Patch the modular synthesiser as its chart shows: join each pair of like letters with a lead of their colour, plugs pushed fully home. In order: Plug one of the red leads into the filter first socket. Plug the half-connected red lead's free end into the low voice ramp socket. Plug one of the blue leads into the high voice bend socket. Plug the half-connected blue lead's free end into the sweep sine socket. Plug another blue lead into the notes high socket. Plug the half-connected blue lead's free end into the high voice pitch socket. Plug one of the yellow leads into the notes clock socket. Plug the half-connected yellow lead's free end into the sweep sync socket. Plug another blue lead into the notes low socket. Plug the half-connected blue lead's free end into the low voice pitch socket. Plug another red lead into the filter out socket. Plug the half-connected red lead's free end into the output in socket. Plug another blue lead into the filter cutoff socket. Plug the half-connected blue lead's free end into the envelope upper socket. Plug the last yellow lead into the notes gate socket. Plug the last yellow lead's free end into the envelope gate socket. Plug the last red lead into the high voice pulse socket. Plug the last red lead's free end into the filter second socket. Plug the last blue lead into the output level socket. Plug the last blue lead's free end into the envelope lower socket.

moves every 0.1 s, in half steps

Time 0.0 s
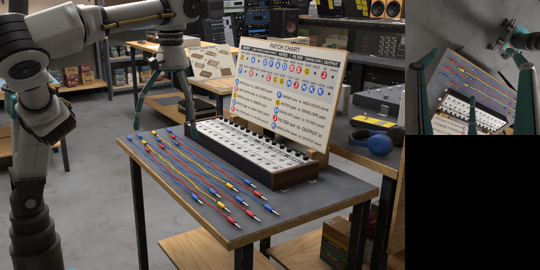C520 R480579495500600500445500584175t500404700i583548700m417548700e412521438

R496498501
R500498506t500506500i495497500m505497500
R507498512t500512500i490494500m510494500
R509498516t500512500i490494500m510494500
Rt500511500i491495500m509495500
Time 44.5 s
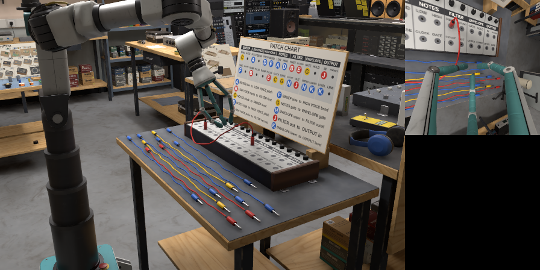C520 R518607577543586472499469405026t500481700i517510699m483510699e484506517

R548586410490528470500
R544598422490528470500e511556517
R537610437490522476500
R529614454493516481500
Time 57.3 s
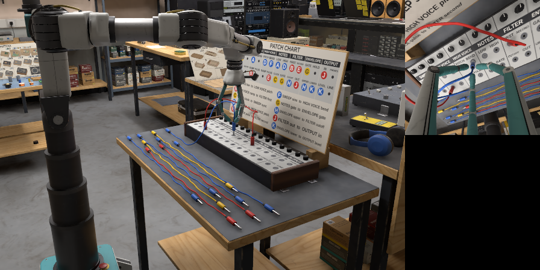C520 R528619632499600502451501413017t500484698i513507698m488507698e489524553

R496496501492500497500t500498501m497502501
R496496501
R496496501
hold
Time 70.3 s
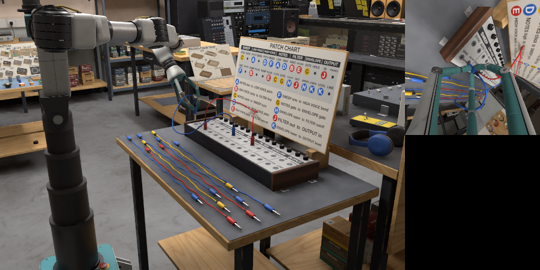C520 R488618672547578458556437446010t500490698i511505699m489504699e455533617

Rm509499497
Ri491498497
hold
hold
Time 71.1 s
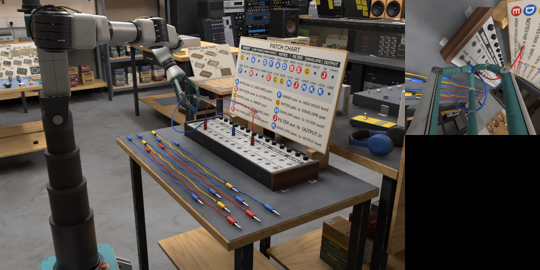C520 R488618672547578459556437446010t500490698i511505699m489504699e455533617

R503518492t500501500
R503522492
R502520495
R499516496
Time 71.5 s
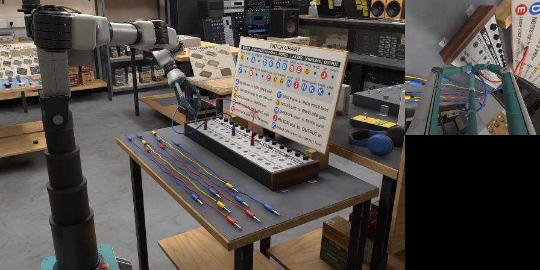C520 R489622671547578459556437446010t500490698i511505699m489504699e455535617

R497512499
R497508499i491499498
hold
Rm511499497
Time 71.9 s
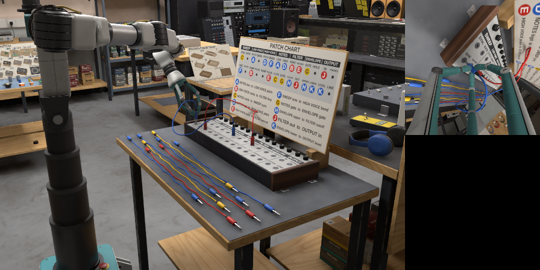C520 R489623671547578459556437446010t500490698i511506699m489504699e455536617

Ri490498497
hold
Rm510499497
R497500499
R497504499
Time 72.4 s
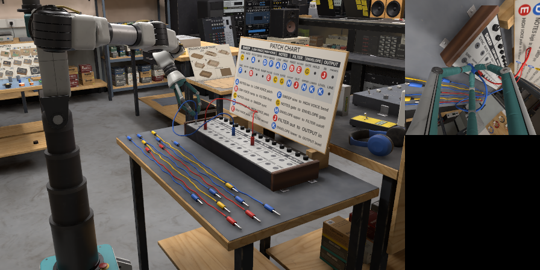C520 R489623671547578459556437446010t500490698i511506699m489505699e455536617

R497506499t501500500i495499498m505500498
Ri500499500m501500500
Rt500499500i501500500m499500500
Rt500498500i501501500m499501500
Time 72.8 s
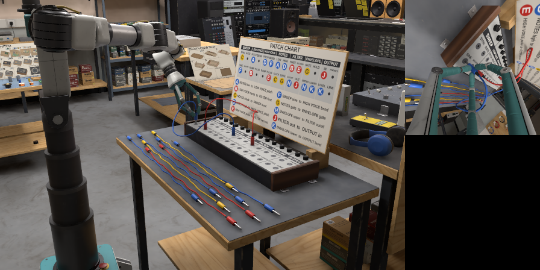C520 R489624671547578459556437446012t500490698i512506699m488505699e454536617

Rt500497500i502502500m498502500
Rt500497500i502502500m498502500
R499498498t500492501i506504500m494504500
Rt500492501m495504500
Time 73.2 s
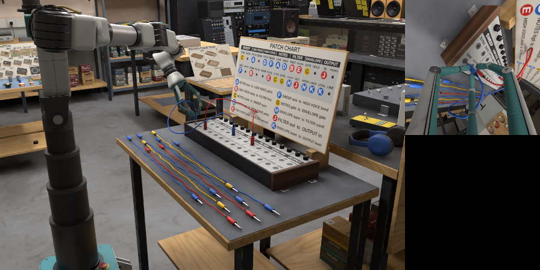C520 R489624671547578459556437446018t500487698i515508699m486507699e454537617

hold
Ri501501500
R499498498501500502500t500499500
R499496498504500505500
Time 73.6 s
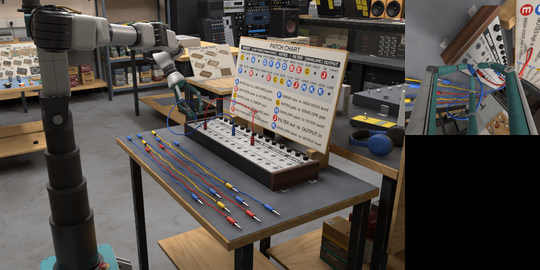C520 R489624671547578459556437446030t500479699i519511699m481510699e454537617

R501496497509500511500
R502492495516500519500
R505490491523500525500e563496442
R505488491527500530500
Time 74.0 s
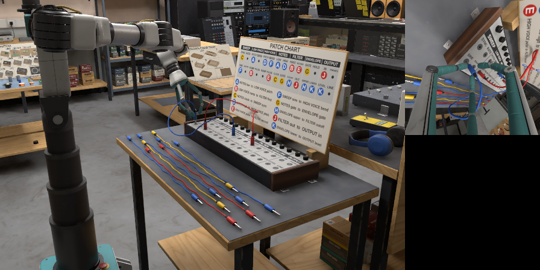C520 R489624671540585465562447442030t500479699i519511699m481510699e461535611

R507484491528500532500
R507482491528500532500m500501500
R506478493529500534500
R505476491528500532500
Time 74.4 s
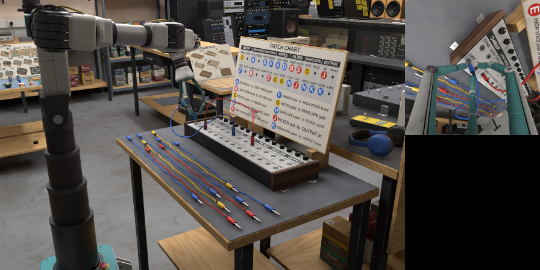C520 R489623671523595480569469435030t500479699i519511699m481511699e472535598

R506476493527500530500
R506478493525500529500
R506482493521500526500i499500500m501500500
R503486497517500521500t500504499i494497498m506496498
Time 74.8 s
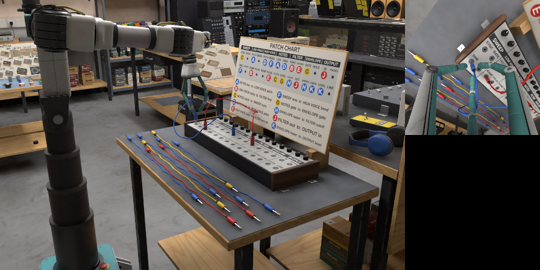C520 R490620671507600494573491432030t500479699i519511699m481511699e478536586

R501490497512500514500t500501500i498499500m501499500
Rt500501500i498499500m502499500
Rt500504499i494497498m506497498
Rt500499500i499500500m501500500
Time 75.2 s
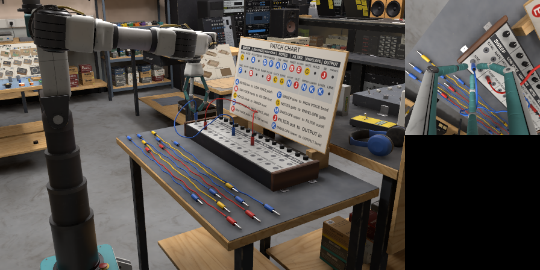C520 R490619671500600500573500432022t500482698i514508698m486508698e480538582

R498498501t500503500i495497499m504498499
Rt500498502i504502502m496502502
Rt500499501i502501501m498501501
R501498497t500503500i498499501m501499501
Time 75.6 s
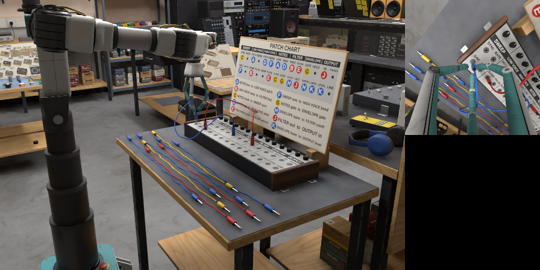C520 R490619671500600500573500432020t500482699i513508699m486508699e480538582

R505500491t500505500i497498501
R507500491i496498500m503498500
Rt500504500i496497500m504498500
R496498501t500505500i495497500
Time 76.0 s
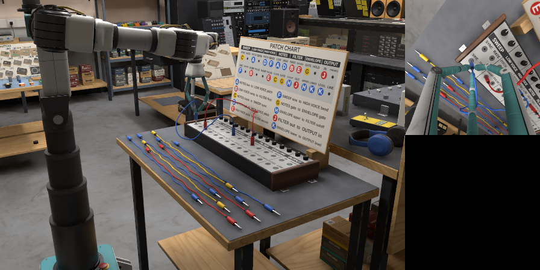C520 R491619669500600500573500432012t500487699i510506699m489506699e480538581

R493498509t500505500m504498500
R491508510t500505500i496497500m504498500
R494520507t500500499i499499500
R496530501t500501499i498499499m500501500
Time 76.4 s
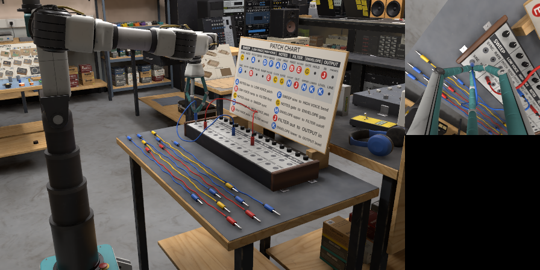C520 R490620670500600500573500432005t500491700i507504700m492504700e480538583

R498536501t500506498i493496497m506497498
R498540501t500509498i489494496m509495496
R498540501
R497538499
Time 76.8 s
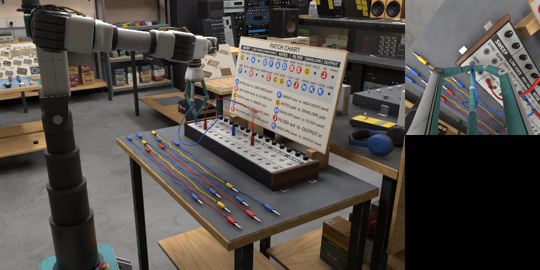C520 R490624671500600500573500432004t500492699i506505699m493504699e479541583

hold
hold
hold
hold
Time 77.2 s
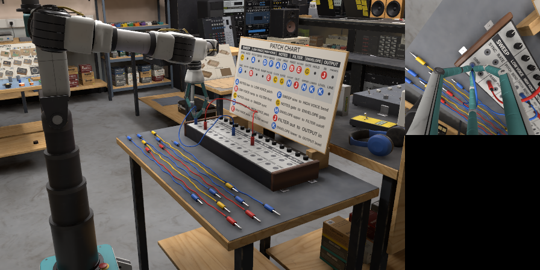C520 R490626671500600500573500432004t500492699i506505699m493504699e479542583

R497512499t500506498i492494497m507496498
R497506499t500499499i500499499m501499499
R497502499t500492500i507503500m494504500
R497494499t500490501i510505501m491505501
R497476499t500490501i511505501m490506501
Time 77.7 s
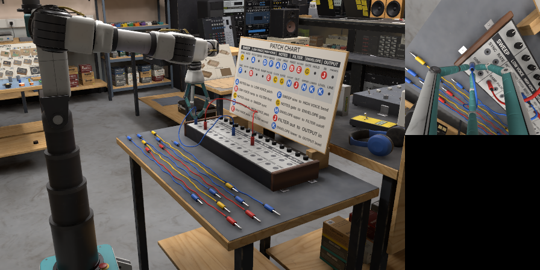C520 R490626670500600499573500432020t500483699i514508699m486508699e479542583

R497452499t500496501i506503501m495503501
R498422494t500499500i501501500m499501500
R500402485t500501500i499500500
R506390461
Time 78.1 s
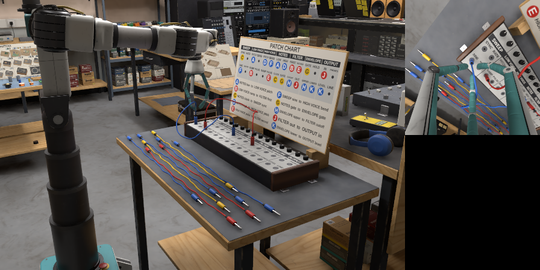C520 R491613669500600500573500432026t500481700i517510700m483510699e481536581

R511394431500502500500
R516412401499504498500
R521432381499508496500
R521454371494516491500
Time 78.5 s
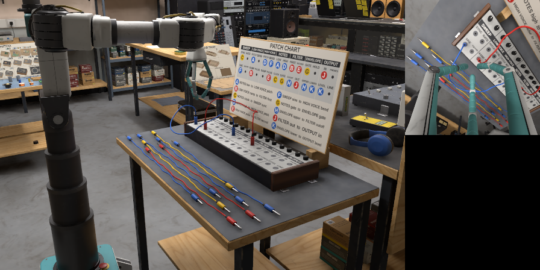C520 R494600655502600500572499430026t500481700i517510700m483510699e487528566

R521468366492524486500
R521480364491530482500
R523486364490534480500
R524492363490536480500
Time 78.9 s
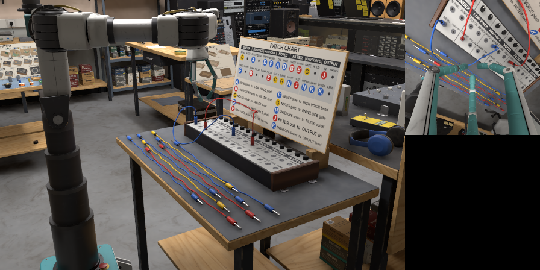C520 R499596629512599495557489419026t500481700i517510700m483510699e489524547

R527496364490536480500
R528500366490534480500
R530504365490534480500
R530506365492536480500
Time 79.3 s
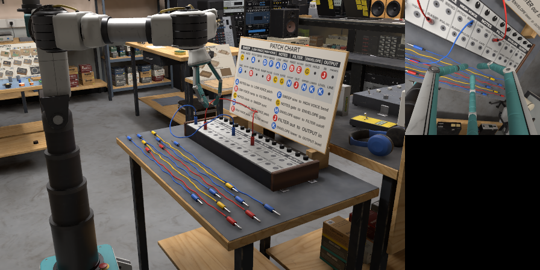C520 R505596606522597487538479410026t500481700i517510700m483510699e488522529

R532508366491536478500
R535512367489536478500
R537514368489536478500
R540518370491536478500
